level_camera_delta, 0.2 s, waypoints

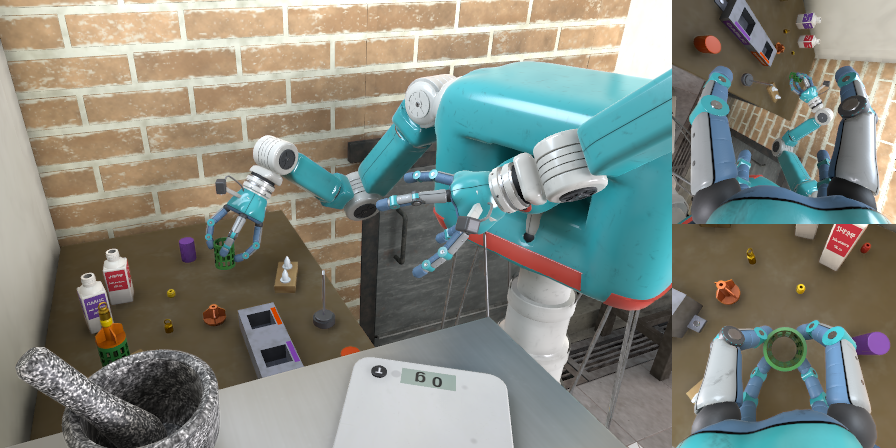R -219 518 885, -46 76 -46, -17 44 88, 39, tips 0 -25 123, 27 0 123, 0 27 123, -27 0 123. L 112 335 649, -75 54 38, -66 -59 -46, 126, tips 0 73 123, 73 0 123, 0 -73 123, -73 0 123. Base. Camera 587, 0 46 89, 100 0 0

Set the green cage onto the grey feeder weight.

R533463477509469495486t500508497i487500495m500487496r514500495 L500500500501501501500 B500500500
